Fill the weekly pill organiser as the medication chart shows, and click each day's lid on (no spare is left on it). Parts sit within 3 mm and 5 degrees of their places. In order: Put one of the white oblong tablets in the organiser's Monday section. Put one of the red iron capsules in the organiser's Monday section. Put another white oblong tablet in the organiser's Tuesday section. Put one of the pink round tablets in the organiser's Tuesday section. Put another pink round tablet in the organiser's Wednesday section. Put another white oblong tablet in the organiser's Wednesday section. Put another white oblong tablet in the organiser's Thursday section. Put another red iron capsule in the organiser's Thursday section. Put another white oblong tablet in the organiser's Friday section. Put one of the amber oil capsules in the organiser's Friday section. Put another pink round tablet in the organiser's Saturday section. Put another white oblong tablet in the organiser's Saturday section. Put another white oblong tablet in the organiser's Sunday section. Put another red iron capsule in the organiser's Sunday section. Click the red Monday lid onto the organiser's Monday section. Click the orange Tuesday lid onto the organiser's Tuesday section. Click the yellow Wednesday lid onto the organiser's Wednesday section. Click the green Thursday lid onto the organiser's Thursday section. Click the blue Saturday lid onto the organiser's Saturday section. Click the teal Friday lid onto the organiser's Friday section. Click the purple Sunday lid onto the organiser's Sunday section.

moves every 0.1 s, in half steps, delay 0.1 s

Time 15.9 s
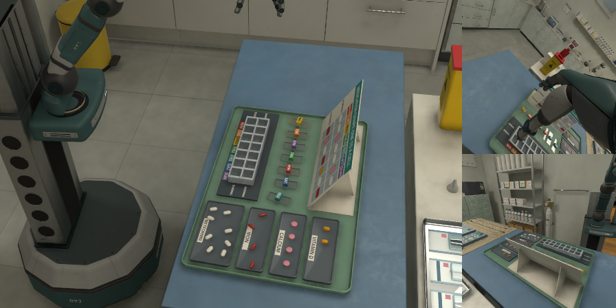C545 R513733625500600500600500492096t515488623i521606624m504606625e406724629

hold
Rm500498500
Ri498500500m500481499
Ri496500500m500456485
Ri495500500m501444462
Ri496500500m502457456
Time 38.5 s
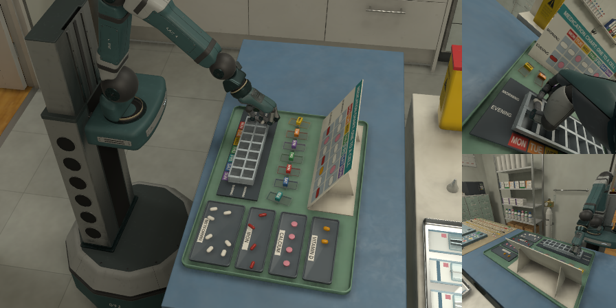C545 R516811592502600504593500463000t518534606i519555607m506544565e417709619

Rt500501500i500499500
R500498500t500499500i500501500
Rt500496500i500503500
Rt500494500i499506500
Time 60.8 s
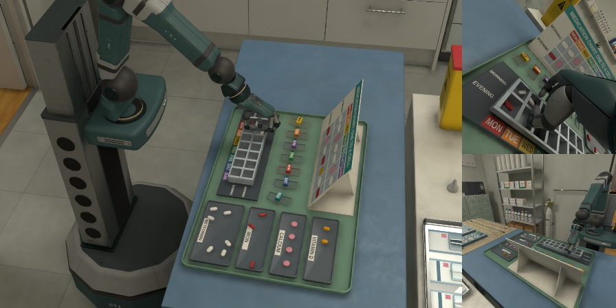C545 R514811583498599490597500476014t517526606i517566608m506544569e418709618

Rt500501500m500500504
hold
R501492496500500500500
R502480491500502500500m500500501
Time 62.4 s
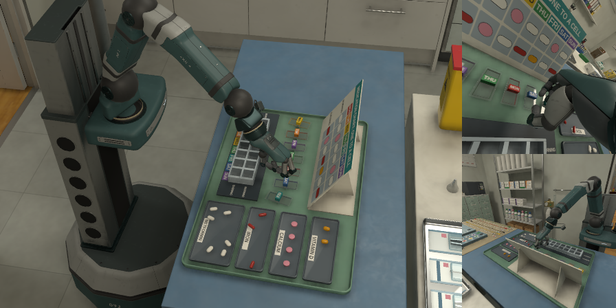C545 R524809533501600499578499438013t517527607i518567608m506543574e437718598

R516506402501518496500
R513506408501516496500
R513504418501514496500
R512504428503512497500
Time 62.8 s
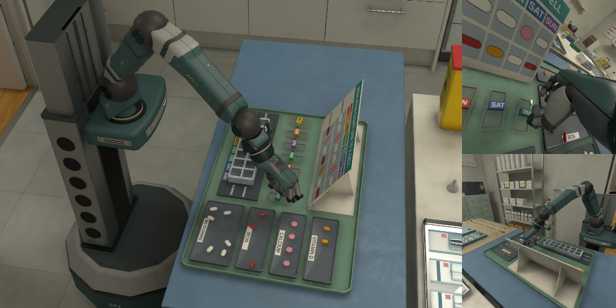C545 R528810514503600501570499429013t517527607i518567608m506543574e443725588

R510504437503512497500
R508504446501510496500
R507502453500508497500
R506500463500506497500
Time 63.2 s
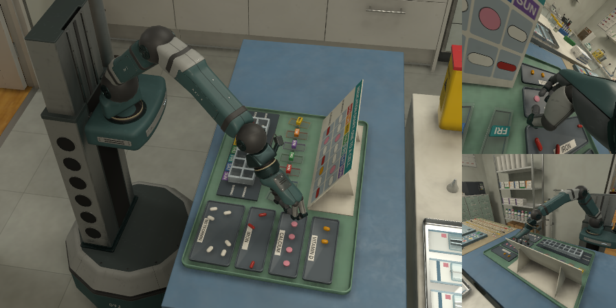C545 R530811503505600502565499424013t517527607i518567608m506543574e446730582

R504502474
hold
R500500497500500500500
hold
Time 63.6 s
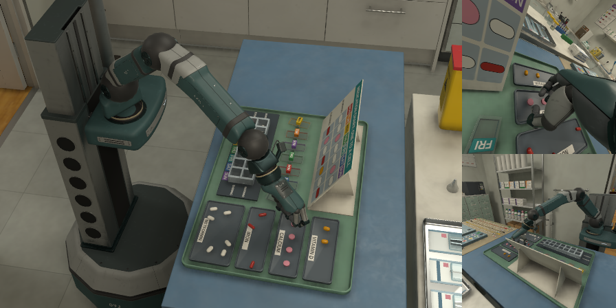C545 R530811499506600502563498422013t517527607i518567608m506543574e448734579

hold
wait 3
R504510501
R508520499
R510526498
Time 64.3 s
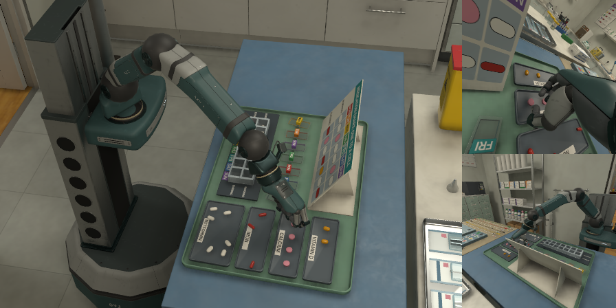C545 R531813499506600503563498423013t517527607i518567608m506543574e448734579

R507524498
R506520500
R503516500
hold
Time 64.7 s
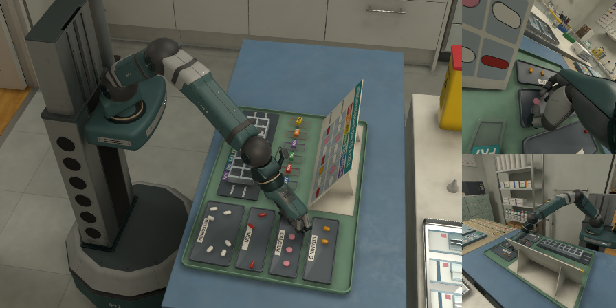C545 R532818499506600503563498423013t517527607i518567608m506543574e450737577

hold
hold
Rt500505500i500495500
hold
Ri500495500
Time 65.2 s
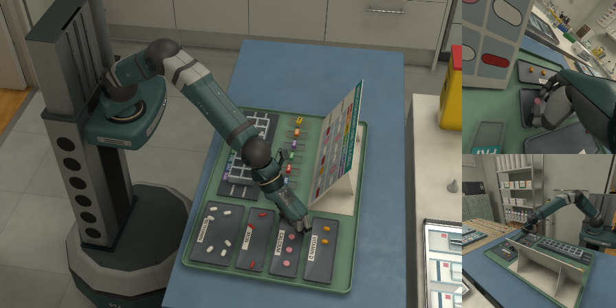C545 R532818499506600503563498423011t517529607i517565608m506543574e450737577

Ri501495500
Rt500501500i501495500
Rt500501500i501495500
Rt500498500i500499500
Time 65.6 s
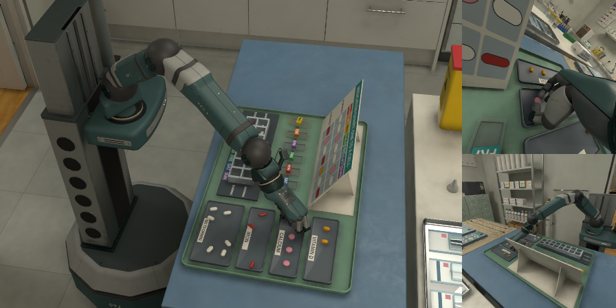C545 R532818499506600503563498423005t517532607i518560608m506543574e450737577

Rt500501498i500498498m500500498
Rt500502498i500498498m500500497
R500496500t501504498i501496498
R500488500t501503499m500500497
R500482500m500500497
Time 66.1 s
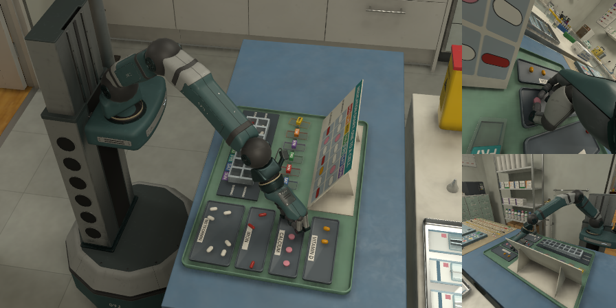C545 R532818499506600503563498423004t518533606i519559607m506544572e450736577

R500478500m500500497
R500474500m500500497
R502470501
R502480501m500500497
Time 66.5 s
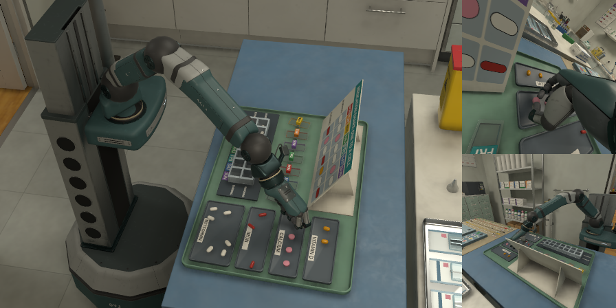C545 R532814499506600503563498423003t518533606i519559608m506544568e449735578

hold
R500500500
Rt499502499m500501498
R499500504
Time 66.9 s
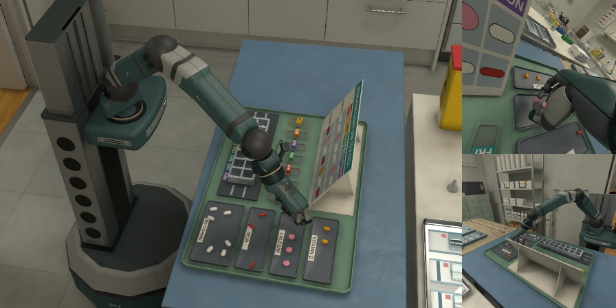C545 R532811499506600503563498423003t518533606i519559608m506544566e449735578

R497500519500498500500
R495498536503498500500
R494496553
R492498564506500500500
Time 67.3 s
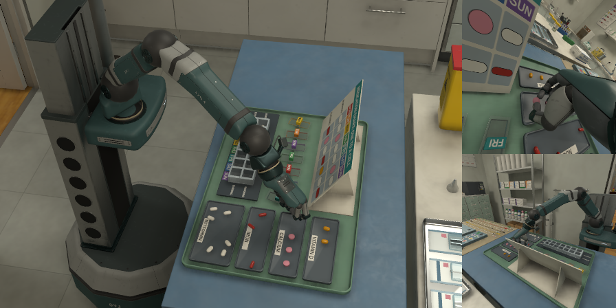C545 R532811504506600504564499423004t518533606i519559608m506545564e448732580

R490498579508498499500
R489498591508498499500
R488496599508498499500
R489496604508496499500
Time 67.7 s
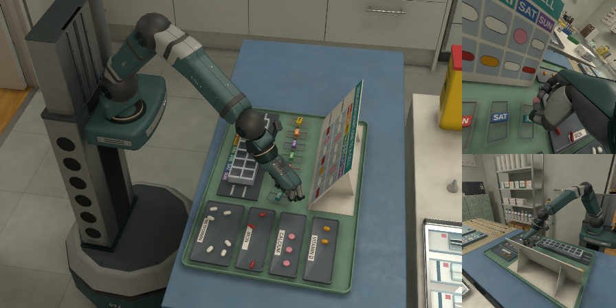C545 R529810524507599509565502424004t518533606i519559608m506545564e442723592

R489496607507494501500
R489498607509494502500
R489496607509494502500
R489496607509494502500
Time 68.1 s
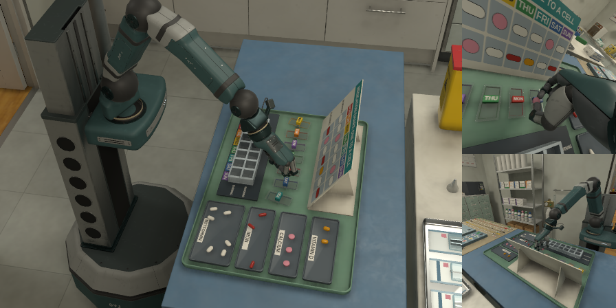C545 R526810544506599514568506427004t518533606i519559608m506545564e437718600

R485496609507490501500
R479496606504488501500
R474496600502484501500
R469496590499482502500
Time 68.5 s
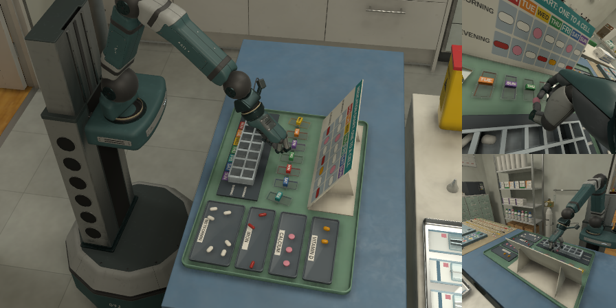C545 R522809565505598518573509432004t518533606i519559608m506545564e430713609

R461494575493478502500
R453494560489476501500
R451496547487476499500
R454498534486478498500
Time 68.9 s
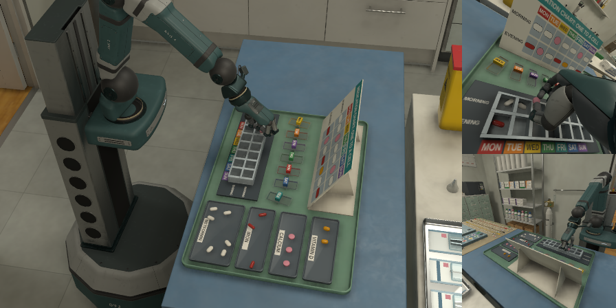C545 R512808580502599511584504446004t518533606i519559608m506545564e416709618

R462504525487482499500
R471512518492486501500
R485516511494492500500
R493516505
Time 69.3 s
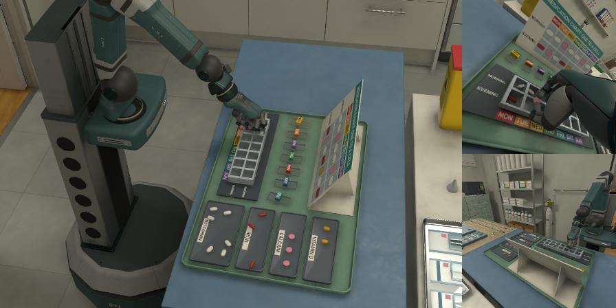C545 R505810584502600504589500455004t518533606i519559608m506545564e410708621

R497510503
R500504500
hold
hold
Rt501502499i500497499
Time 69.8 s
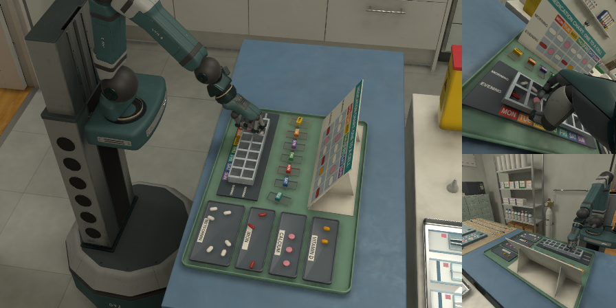C545 R505811584502600504589500455004t518533606i519559608m506545564e410708621

Rt500501500i500499500
Rt500499500i500501500
Rt500496501i500504500
Rt500494501i500506500
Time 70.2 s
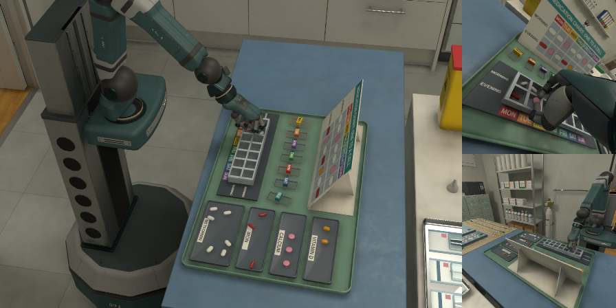C545 R505811584502600504589500455004t518533607i519559608m506545564e410708621

Rt499495500i499507500m500499504
Rm500500506
Rm500500506
Rm500500506
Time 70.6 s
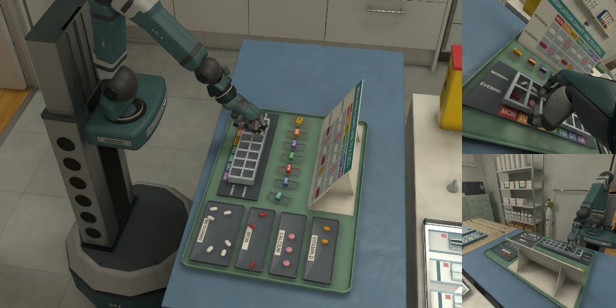C545 R505811584502600504589500455013t517527607i518566608m506544568e410708621

hold
R500496500m500499503
R502486494m500500502
R505474485500502500500
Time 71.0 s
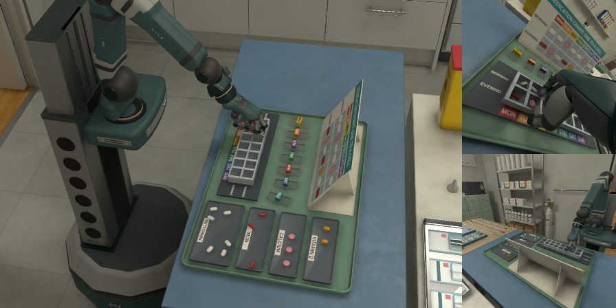C545 R505811584502600504589500455013t517527607i518567608m506544573e410708621

R508478467500508500500
R512488447500512500500
R516498429500514500500
R518502415500516500500
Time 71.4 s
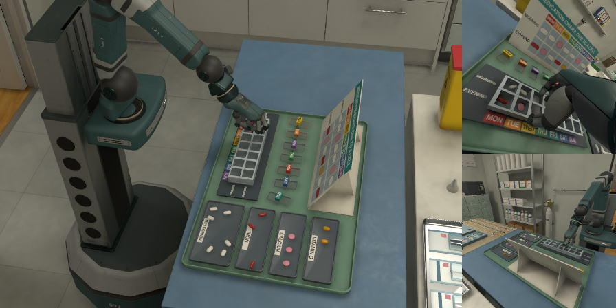C545 R507807578502600504587500451014t517527607i518567608m506544574e411708620

R520504404498518499500
R521506396498518499500
R522506392498518499500
R522506392498518499500
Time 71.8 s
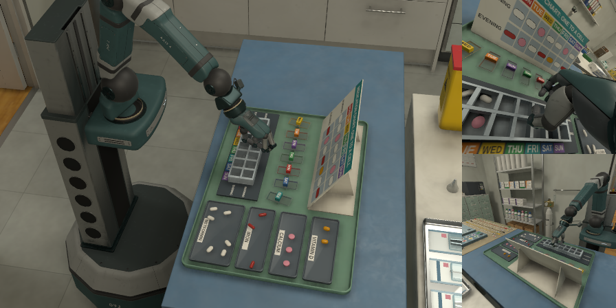C545 R512808556503600503579500439014t517527607i518567608m506544574e424711610

R521506394498516499500
R522504392498516499500
R522504392498514499500
R524506393498514499500
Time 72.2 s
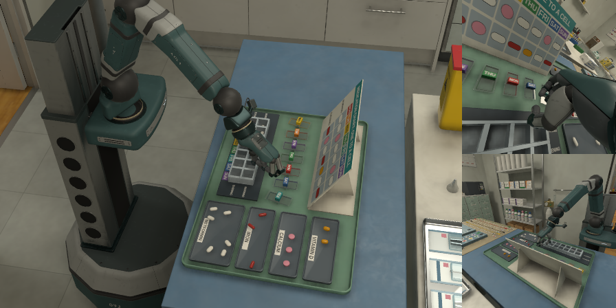C545 R517809534504600503572500430014t517527607i518567608m506544574e434717599

R523506398498512499500
R521506399498512499500
R519504405498510499500
R518504415498508499500
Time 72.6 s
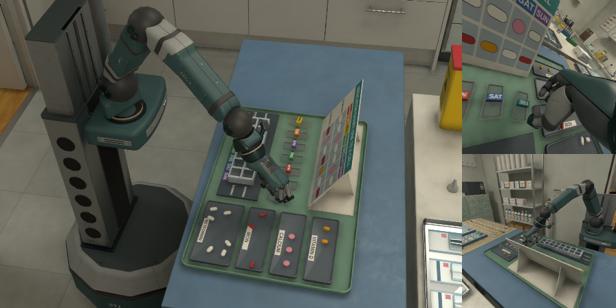C545 R522810515504600503566500425014t517527607i518567608m506544574e440723589

R516504424498508499500
R514504432498508499500
R511502441498506499500
R512502450498504499500
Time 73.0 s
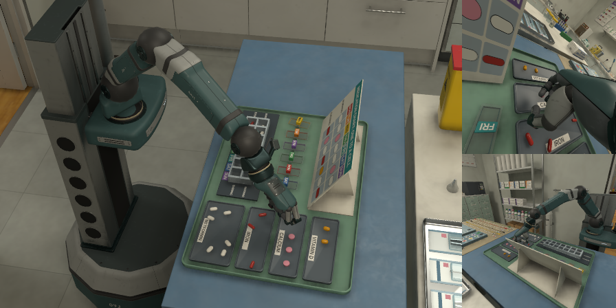C545 R526811499505600503562499421014t517527607i518567608m506544574e445731580

R509502460498504499500
R506502468
R503500481
hold
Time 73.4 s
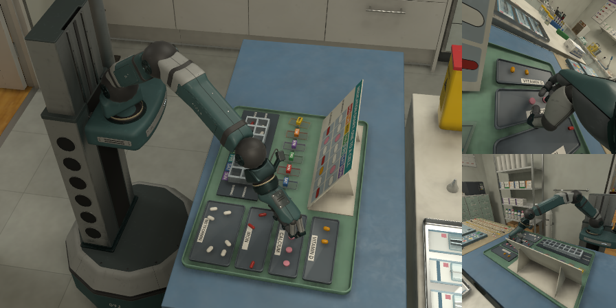C545 R528811490506600503559499420014t517527607i518567608m506544574e448738574

hold
hold
hold
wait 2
R504510498
